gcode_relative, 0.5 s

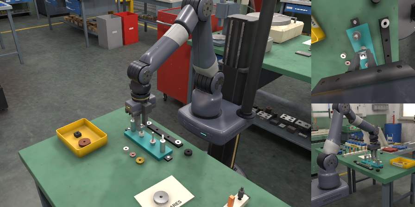R 479 10 888, 0 0 -100, -100 1 0, 21. Base. Camera 999 660 1475, -58 -64 -51, -74 67 1

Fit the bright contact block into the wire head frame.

G91 G1 X0.0 Y0.0 Z-11.2 A0.0 B0.0 C0.0 S0.3
